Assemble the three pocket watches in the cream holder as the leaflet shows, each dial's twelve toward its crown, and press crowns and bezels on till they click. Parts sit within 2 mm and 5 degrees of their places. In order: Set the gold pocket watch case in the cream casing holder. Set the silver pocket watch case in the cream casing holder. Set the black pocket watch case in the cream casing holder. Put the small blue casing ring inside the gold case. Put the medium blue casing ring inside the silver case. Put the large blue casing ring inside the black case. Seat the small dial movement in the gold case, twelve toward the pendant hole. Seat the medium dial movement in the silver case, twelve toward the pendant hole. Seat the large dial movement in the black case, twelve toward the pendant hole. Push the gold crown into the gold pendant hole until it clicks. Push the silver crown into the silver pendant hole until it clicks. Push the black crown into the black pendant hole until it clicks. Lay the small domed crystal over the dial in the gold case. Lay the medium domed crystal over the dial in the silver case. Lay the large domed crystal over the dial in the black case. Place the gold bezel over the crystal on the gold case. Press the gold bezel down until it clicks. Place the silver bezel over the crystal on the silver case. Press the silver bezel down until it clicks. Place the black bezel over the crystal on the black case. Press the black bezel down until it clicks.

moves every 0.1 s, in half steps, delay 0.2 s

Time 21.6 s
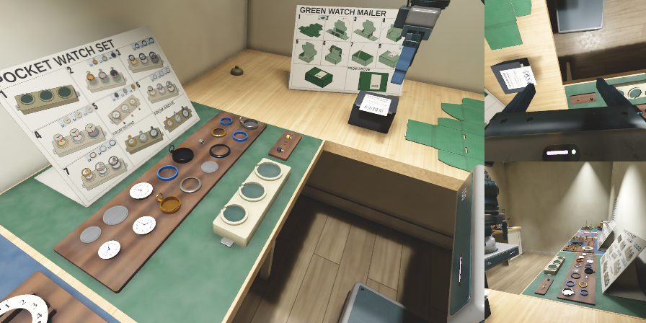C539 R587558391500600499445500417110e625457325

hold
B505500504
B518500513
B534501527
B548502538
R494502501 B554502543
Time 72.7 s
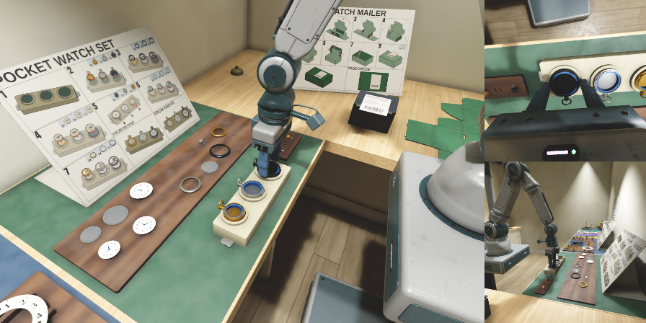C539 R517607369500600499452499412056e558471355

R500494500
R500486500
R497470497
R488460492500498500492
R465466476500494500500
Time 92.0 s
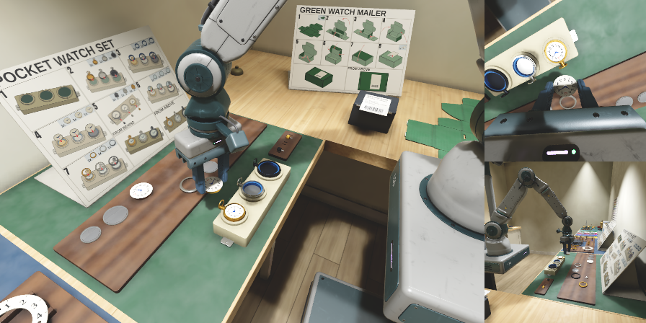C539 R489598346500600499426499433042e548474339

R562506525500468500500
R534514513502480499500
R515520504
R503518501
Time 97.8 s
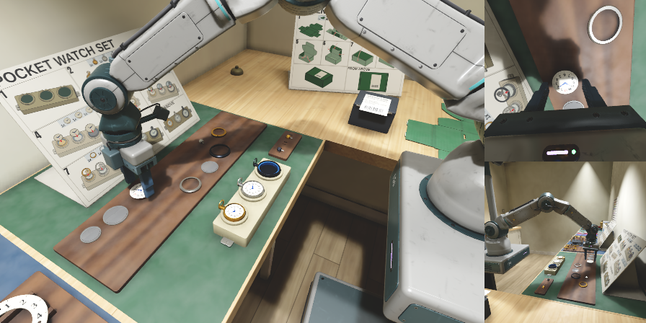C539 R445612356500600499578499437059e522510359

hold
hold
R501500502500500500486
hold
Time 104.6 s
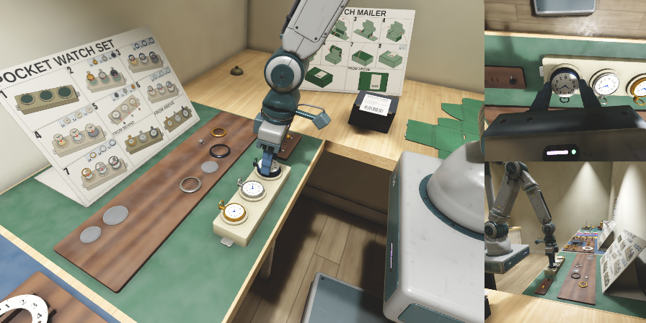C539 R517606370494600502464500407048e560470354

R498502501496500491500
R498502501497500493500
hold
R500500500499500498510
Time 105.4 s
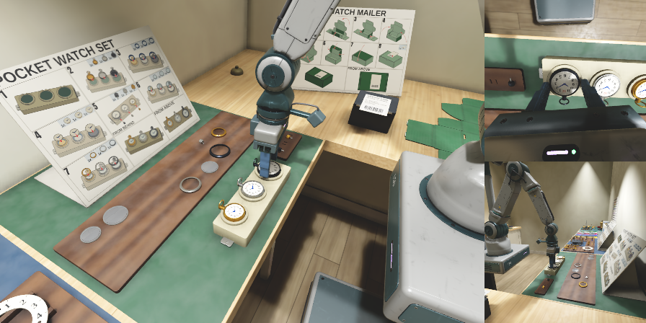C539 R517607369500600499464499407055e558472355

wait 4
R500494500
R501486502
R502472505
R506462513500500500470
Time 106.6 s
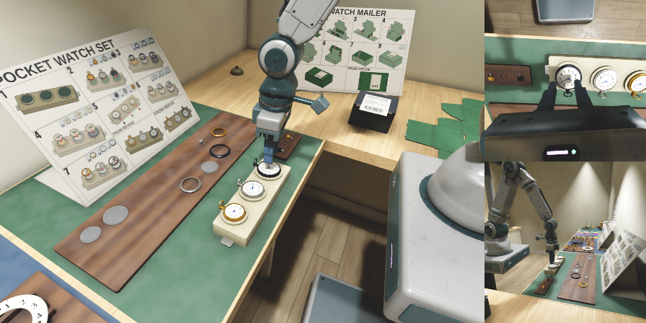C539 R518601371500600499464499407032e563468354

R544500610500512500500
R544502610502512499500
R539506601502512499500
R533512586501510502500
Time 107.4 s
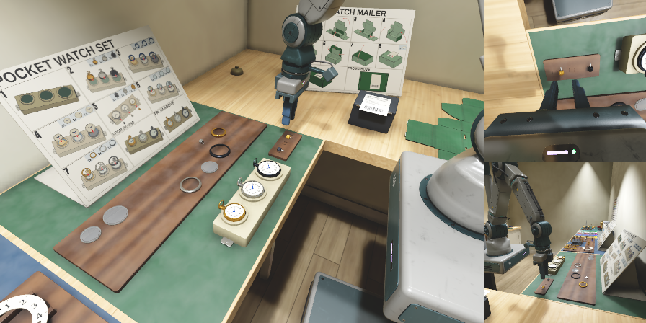C539 R534602411499600499449499414025e570473372

hold
hold
R499500498
hold
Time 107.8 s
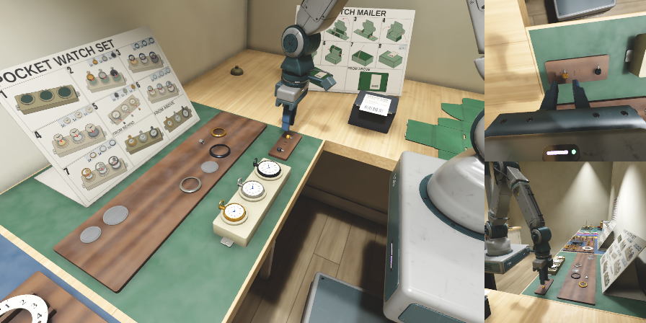C539 R534607413499600499450499414025e568476375

hold
hold
R500510500500498500500
R500522500
R499532498500496500500
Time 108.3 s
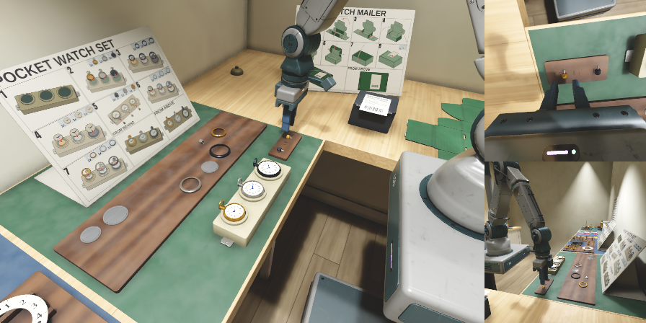C539 R534607412499600500450499414025e568476375

R499534498500496500500
R499528498
R498518501
R500510500
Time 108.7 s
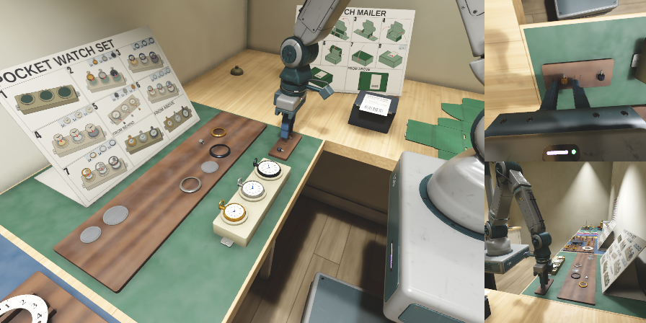C539 R534613412499600499452499412025e566479378

hold
hold
R500500500500500500475
hold
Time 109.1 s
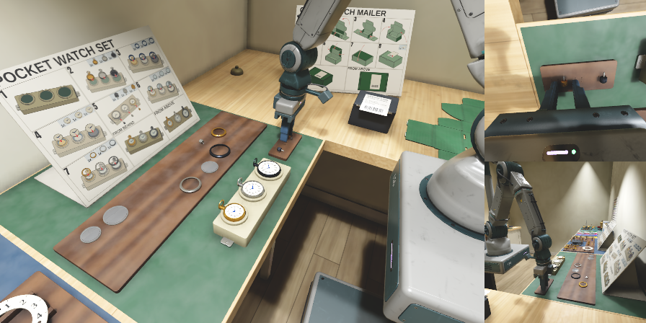C539 R534615412499600499452499412025e565481380

hold
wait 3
R501492502
R500478500
R497452497
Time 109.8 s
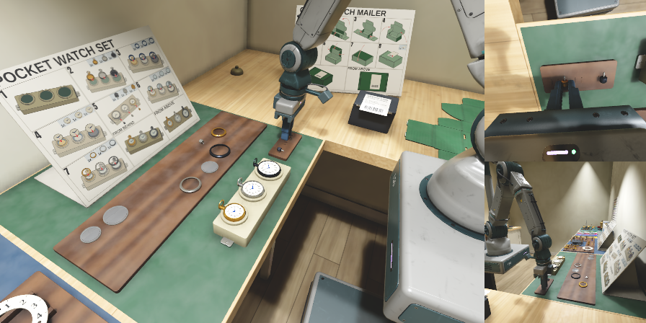C539 R534615412499600499452499412010e565481380

R492430488
R476430467
R458444442
R444470425
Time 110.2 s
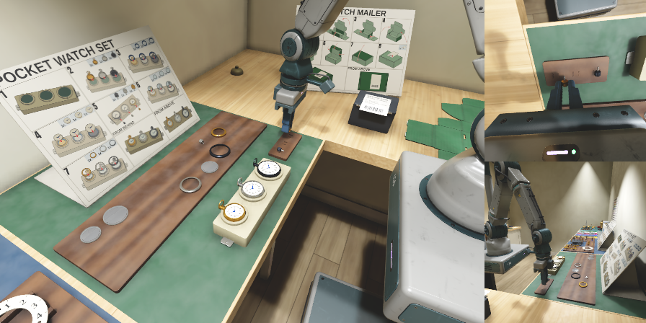C539 R533606412499600500452499412010e568476375

R438488416
R436498413
R435500411
R435500411
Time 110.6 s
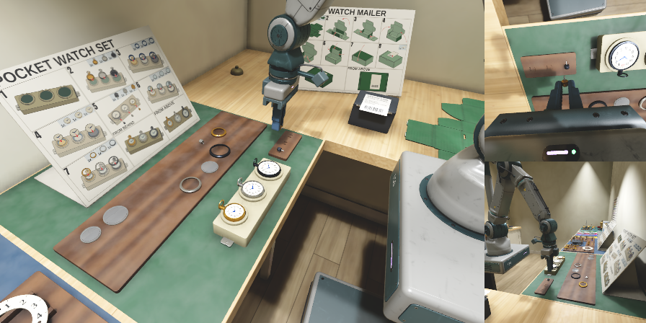C539 R523599397500600500452500412010e566471364

R435502411
R433500412
R435500411e468508468
R436500413
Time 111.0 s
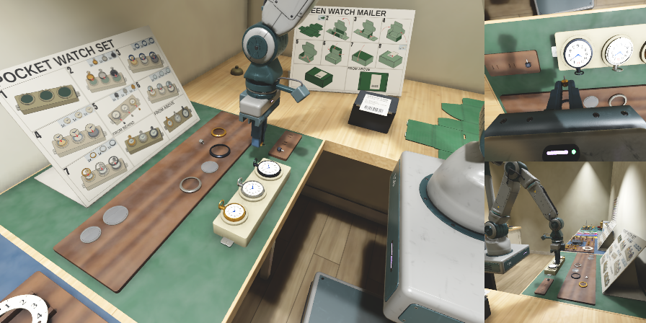C539 R509599379500600500452500412010e559471355

R437500415
R436500413
R438502412
R446510426
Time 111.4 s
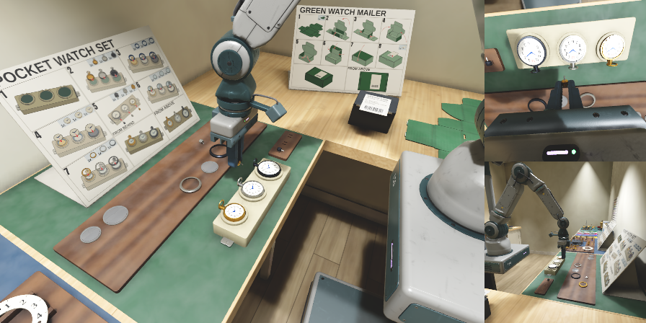C539 R496599361500600500452500412010e552473348

R456518443
R477538469
R490552487
R499546498
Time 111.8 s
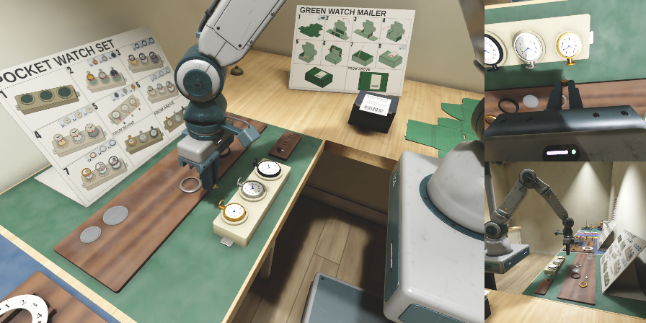C539 R485601346500600500452500412010e544477341

R501528502
R501512502
R501504502
hold
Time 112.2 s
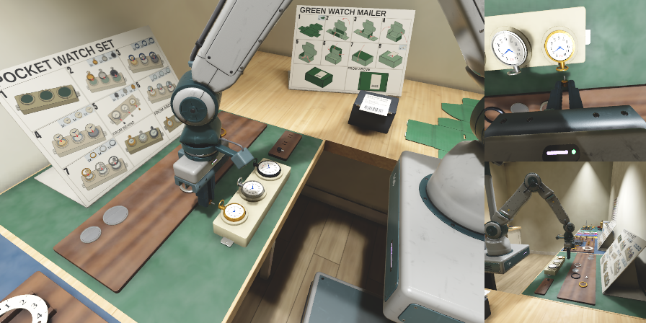C539 R483609344500600500452500412010e538482341

hold
R505498498499498498500
R511500495
R512500492
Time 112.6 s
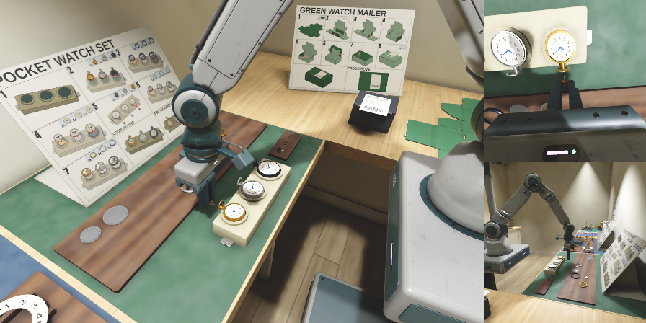C539 R483610344500600500452500412010e538482341

R510500493
R509500496
R507500497
R505500498
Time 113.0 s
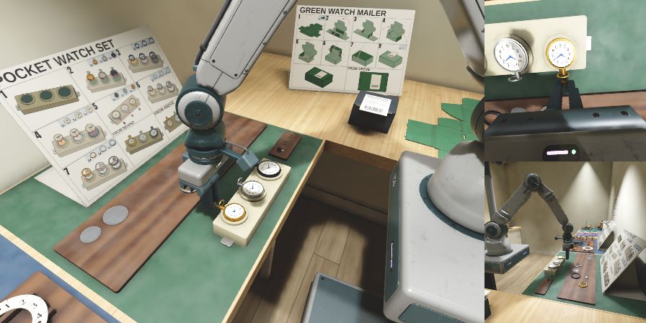C539 R486610343501600499453500412010e539481341

R505500498
hold
hold
hold
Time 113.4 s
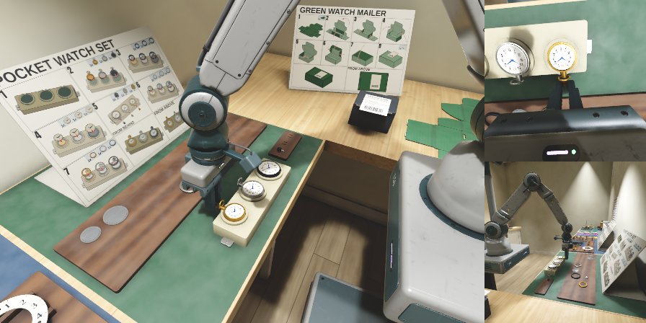C539 R487610342501600499453500412010e539481340

R504500498
R505500498
R509498496
R509500496
hold
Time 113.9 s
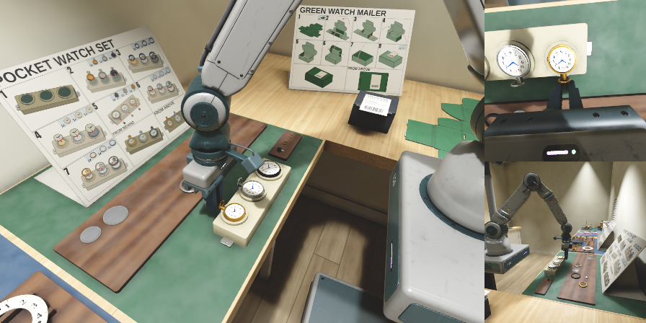C539 R488610342501600499453500412010e540480340

R505500496
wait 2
R501500497499500498512
R499500498
R497500499
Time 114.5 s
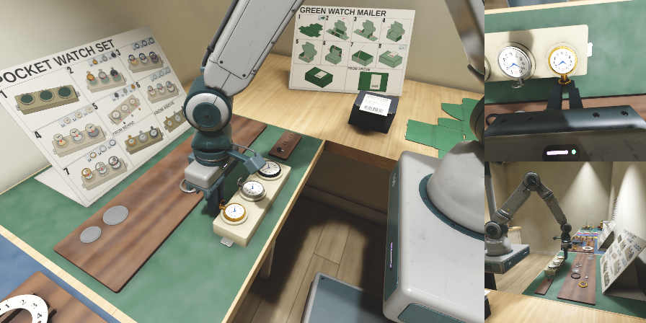C539 R488610342500600500453500412010e540480340

R497498503
R499492503
R501480502
R500462504
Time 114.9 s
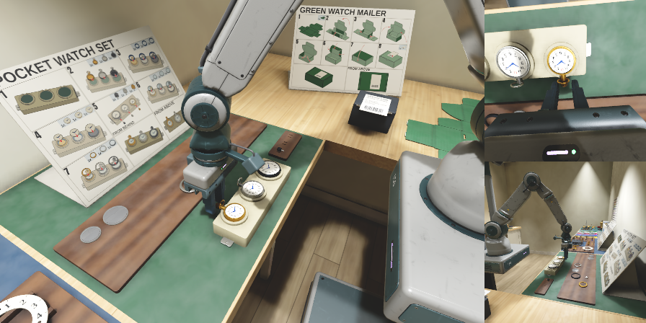C539 R488610342501600499453500412022e540480340

R497448512500502500503
R490454540500508500500
R483470569500514500500
R477486594500518500500
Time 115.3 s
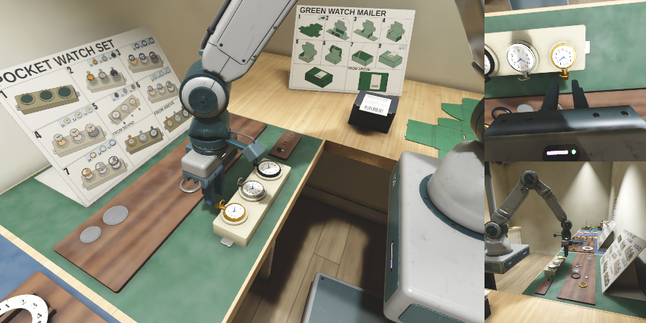C539 R487603343501600499452500412026e544477340

R476496606500520500500
R475500608500522500500
R473502609500522500500
R474502611500522500500
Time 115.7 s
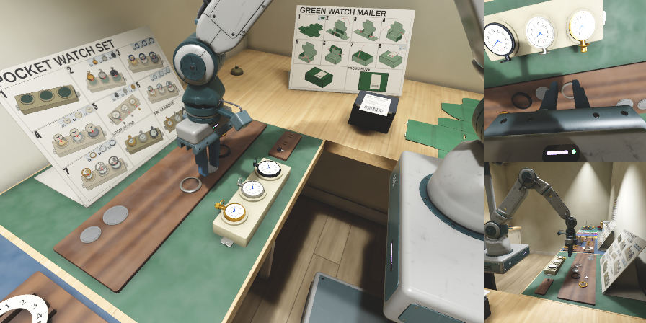C539 R484599357501600499444500417025e544478347

R476500610501522502500
R475500608501522502500
R476500606500522500500
R477506599500520500500
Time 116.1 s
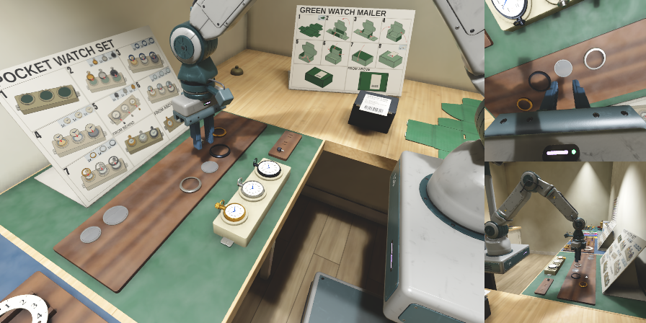C539 R478599383500600499430499429025e541484357

R480514586501516502500
R488528556501510502500
R495538527500506500500
R496534506
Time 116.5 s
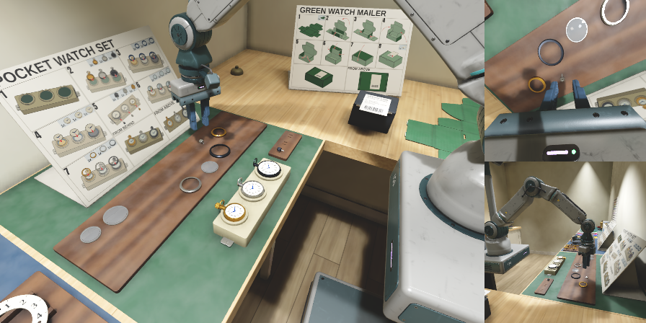C539 R474600401500600499421499438025e537493367

R498520501
R500508500
hold
hold
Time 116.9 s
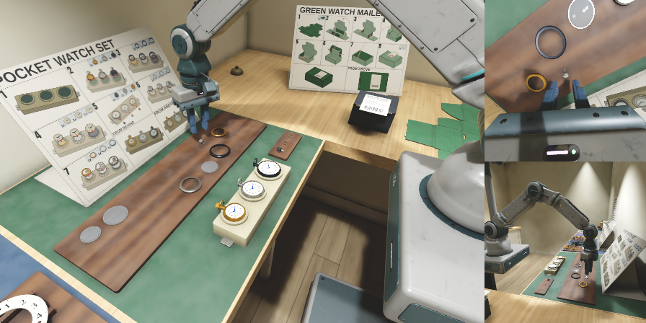C539 R472606407500600498419499442025e535498369

R499510498500498500500
R500522496
R500532496500496500500
R499534498
